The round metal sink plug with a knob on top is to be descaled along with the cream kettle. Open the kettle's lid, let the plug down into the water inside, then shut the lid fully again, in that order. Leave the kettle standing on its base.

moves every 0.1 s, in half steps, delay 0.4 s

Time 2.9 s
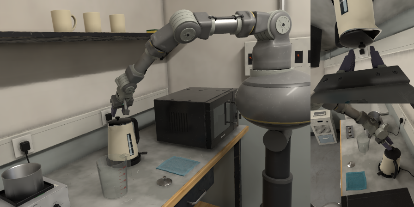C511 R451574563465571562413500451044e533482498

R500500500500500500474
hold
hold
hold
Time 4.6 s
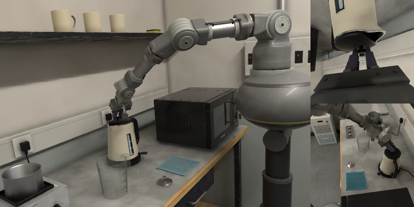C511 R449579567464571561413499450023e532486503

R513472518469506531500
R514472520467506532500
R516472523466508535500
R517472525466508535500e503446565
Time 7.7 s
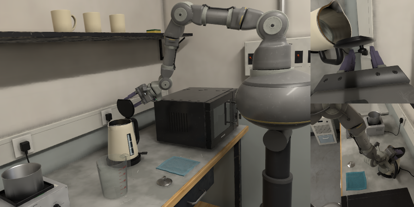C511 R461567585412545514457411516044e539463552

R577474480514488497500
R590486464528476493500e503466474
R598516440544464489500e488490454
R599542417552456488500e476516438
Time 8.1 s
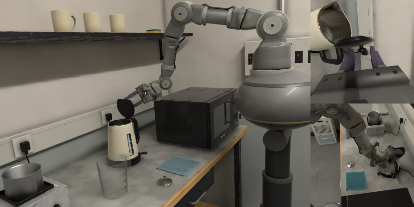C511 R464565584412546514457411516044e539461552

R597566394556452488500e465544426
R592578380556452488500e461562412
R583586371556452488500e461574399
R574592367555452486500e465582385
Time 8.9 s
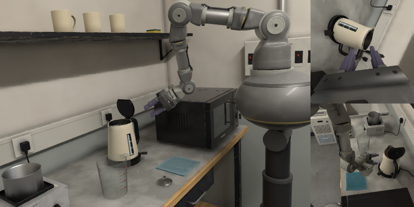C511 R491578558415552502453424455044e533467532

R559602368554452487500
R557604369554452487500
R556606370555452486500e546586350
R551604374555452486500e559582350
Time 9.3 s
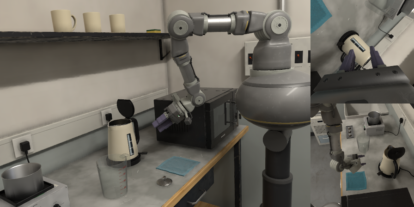C511 R501593537419558497463445425044e531481511

R543596389555454486500
R532584412552456488500
R516564443542464490500
R504546467530474492500
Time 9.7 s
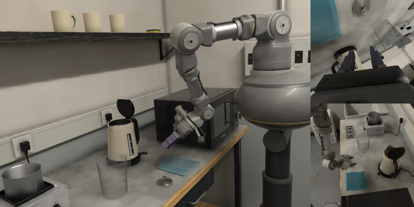C511 R509609517424565495482472406044e536494489

R499526485518486496500
hold
hold
hold
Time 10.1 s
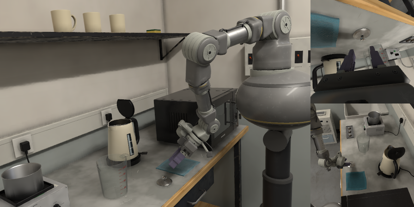C511 R513621506429570496502496400044e545503474

R500500500
hold
R497502499
R487514500
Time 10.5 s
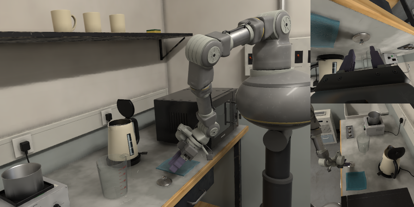C511 R512622505430571497505500400044e546504472

R472528498
R459542498
R453548496
R456546497
R463538498
R475524499
hold
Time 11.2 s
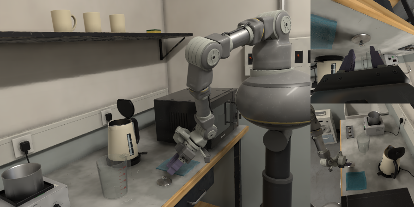C511 R508627505430571497504500400044e546508475

hold
R500502500500498500460
R500500500500498500460
R500500500500500500460
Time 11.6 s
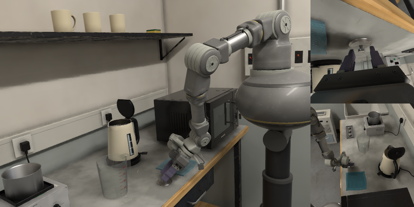C511 R503633504430571497504500400044e545511477

R500500500500500500460
R499500498500500500479
hold
hold
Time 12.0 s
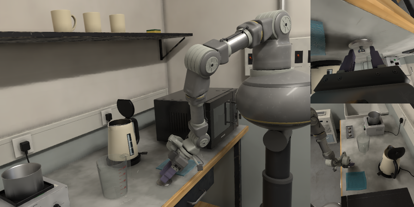C511 R502633504430571496505500400031e545512477

hold
R500500500
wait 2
R499472503e499476489
R495442507502500499500e493448486
R478408522504500500500e484418490
R459388543509500500500e477400503
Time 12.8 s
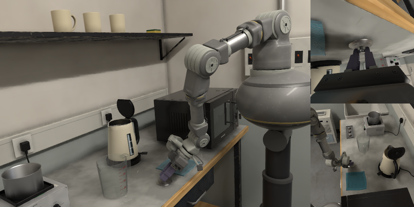C511 R502633504430571496505500400019e545512477

R437380563511500499500e474396515
R424380576515500499500e473394527
R418384581518500496500
R415386585520500495500
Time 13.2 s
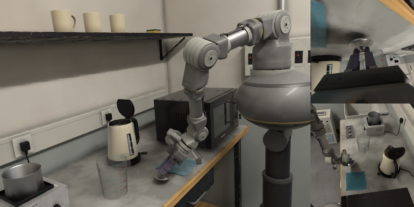C511 R500622507430572498505502400019e543502476

R411388587521498489500e482398545
R410390589522498487500
R410394589523496479500
R410398592523496475500
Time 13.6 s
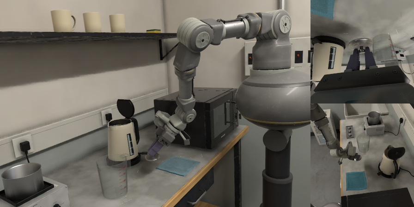C511 R488604518431573503506510401019e539486481

R410404598525496470500
R411410604523496466500
R412420611524496463500
R409426619523496462500
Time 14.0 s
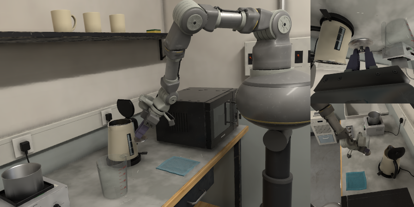C511 R474588531439578511509521403019e537470491

R411438627525494461500
R419452625523496462500
R444482604517496467500
R468510570513498476500
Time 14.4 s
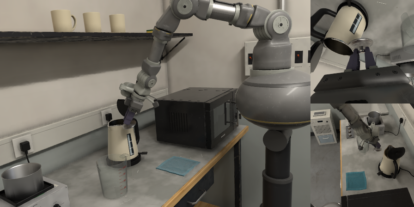C511 R460578546455587520517531406019e534458519

R487518536
R496514515505500493500
hold
hold
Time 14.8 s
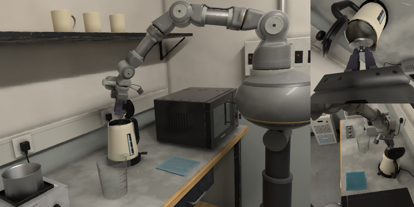C511 R450573563471591529525536410019e534468542

hold
hold
R499518503
R499538507
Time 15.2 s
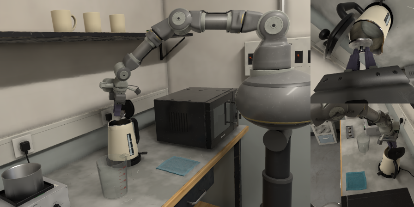C511 R449575565474591531527538411019e534472542

R498560510
R497572513
R497578513
R498580514
R498578514
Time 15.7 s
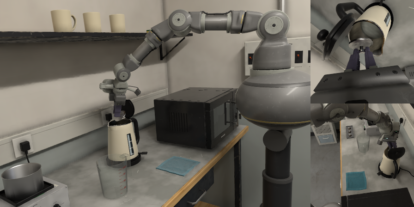C511 R449578566474592531527538411019e533477542

R498572514
R498554510
R498534505501500502512
hold
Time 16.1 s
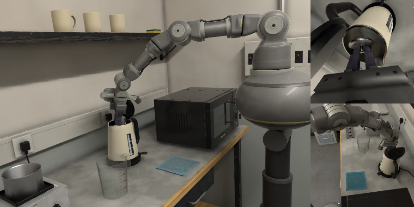C511 R448590568474592531527537411019e533490543

hold
hold
hold
hold
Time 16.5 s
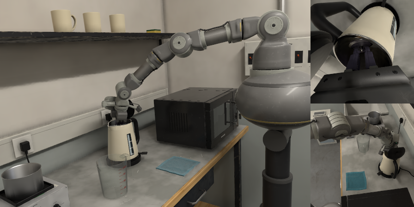C511 R448598569474591531527538411019e534498542

hold
hold
hold
hold
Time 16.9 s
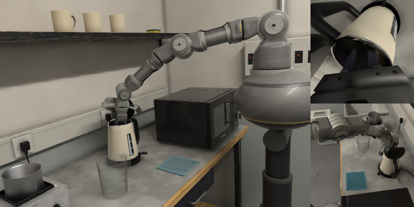C511 R448598569474591531526538411031e534498542

hold
R502470495
R504438489
R505400482
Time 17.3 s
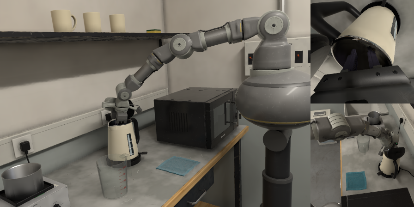C511 R448598569474591531526538411031e534498542

R507380479498502501512
R509364473487510506500
R512358470475522512500
R519358466460532522500
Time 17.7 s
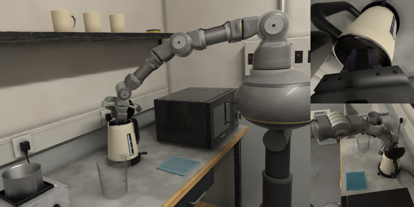C511 R448594569473591531526538411031e533490542

R526364467449540528500
R533382472444544532500
R539402480442546531500
R543426492440548532500
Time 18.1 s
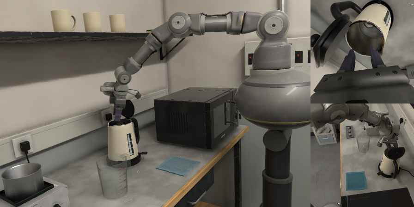C511 R449574565471592527519533408043e535467544

R547444504441550534500
R547460514443550533500
R550470524443552533500
R548480534444552532500
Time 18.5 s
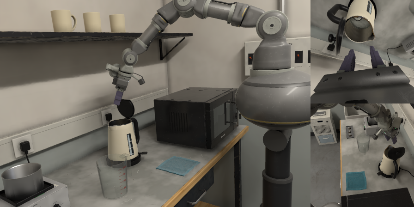C511 R453558561461592511497511401043e542452551

R547490541444554532500
R546498548445556529500
R544504552447558529500
R539512556449558528500
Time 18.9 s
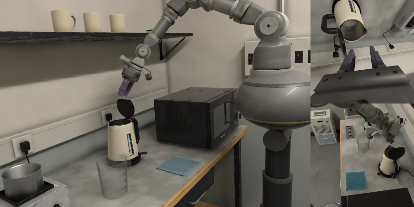C511 R461550563445583495470474408043e556442567

R535518556449558528500e562556585
R528528556451560527500e553570579
R519534551450560525500e543580568
R506542544450560525500e529594559
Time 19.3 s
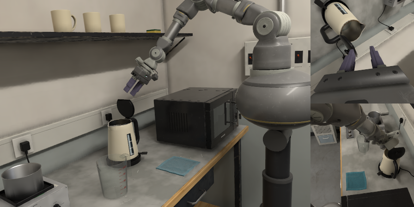C511 R468550570430571492452444432043e566446582

R495548536450560525500e520602548
R483548529454556525500e510606538
R474544520458552523500
R467536514467540519500
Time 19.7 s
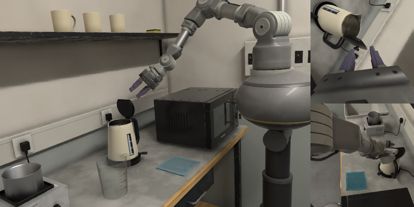C511 R472553577420560497445426462043e572453591

R462532510476528514500
R455528509
R455526509
R465518506
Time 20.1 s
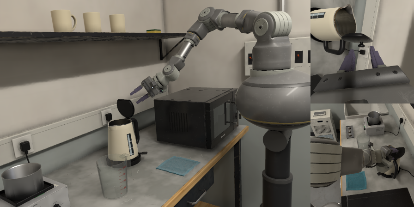C511 R469561583414549510451413504043e574473598

hold
hold
hold
hold
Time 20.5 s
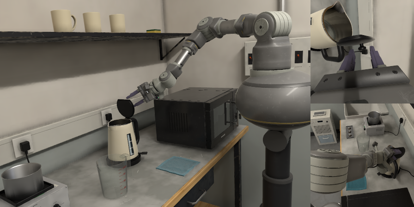C511 R463566584412546514456412515043e571480597

R499500498500500500474
hold
hold
hold
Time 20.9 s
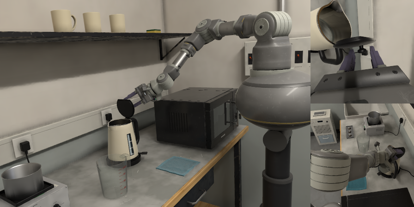C511 R461566585412546514456412515043e571481596

hold
hold
R502500499502500499500
R497498495508498494492
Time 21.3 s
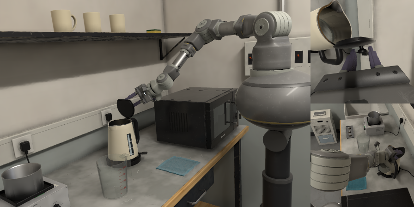C511 R461566584412546514456411515023e570481596

R494498487516496488500
R488498481522492482500
R486498476527490478500
R484500472530488476500
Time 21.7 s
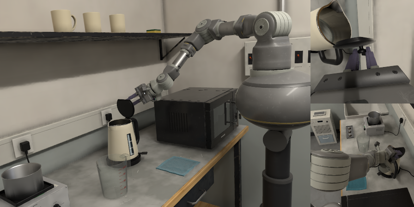C511 R461566584412546514456411515023e570481596

R483502470533488472500
R482504469535488471500
R481508467536488469500
R481512467537490466500
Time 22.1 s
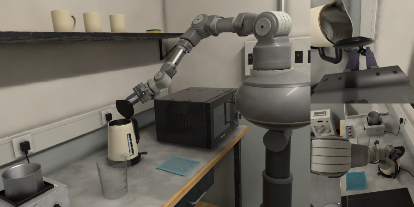C511 R459566582417552517447415503023e561472588

R481514467539490465500
R482518469539490463500
R483522470539490463500
R485524474537492462500
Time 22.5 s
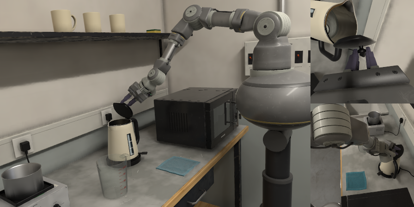C511 R456567577424561523435426484023e549463572

R486526476537494462500e443526318
R488524479534494465500e455542319
R485518479532494471500e467552344
R483516479530494474500e480552405
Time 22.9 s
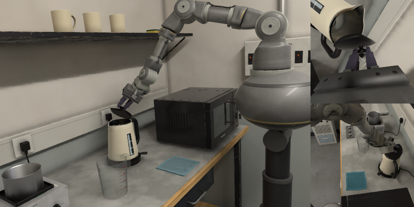C511 R454569573434569531425442468023e541459554

R484516481529494472500e488548466
R491520487528496471500
R494522492526496471500
R494524492525498474500
